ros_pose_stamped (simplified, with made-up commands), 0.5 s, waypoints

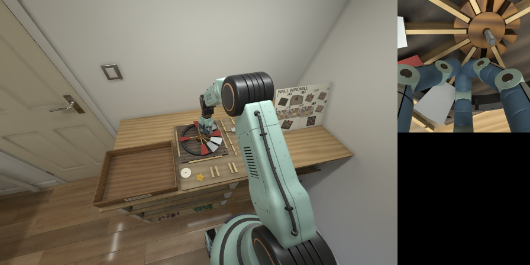R 590 34 896, 4 1 -100, 86 50 4, 0, tips 0 -12 145, 5 2 147, -5 2 146. Base. Head -12 50. Camera 44 194 1561, 63 -13 -77, -21 -98 0
pose: {position: {x: 0.5901, y: 0.0345, z: 0.8960}, orientation: {x: 0.499, y: 0.866, z: 0.015, w: 0.015}}
gripper: {position: 0.0000}
thumb: {thumb_x: 0.0000, thumb_y: -0.0117, thumb_z: 0.1452}
index: {index_x: 0.0050, index_y: 0.0020, index_z: 0.1465}
middle: {middle_x: -0.0048, middle_y: 0.0021, middle_z: 0.1464}
base: {forward: 0.0000, left: 0.0000, turn_left: 0.000}
head: {pan: -0.209, tilt: 0.873}

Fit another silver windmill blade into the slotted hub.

pose: {position: {x: 0.5902, y: 0.0345, z: 0.8962}, orientation: {x: 0.499, y: 0.866, z: 0.015, w: 0.015}}
gripper: {position: 0.0121}
thumb: {thumb_x: 0.0000, thumb_y: -0.0218, thumb_z: 0.1447}
index: {index_x: 0.0080, index_y: 0.0045, index_z: 0.1465}
middle: {middle_x: -0.0083, middle_y: 0.0046, middle_z: 0.1464}
base: {forward: -0.0001, left: -0.0001, turn_left: 0.000}
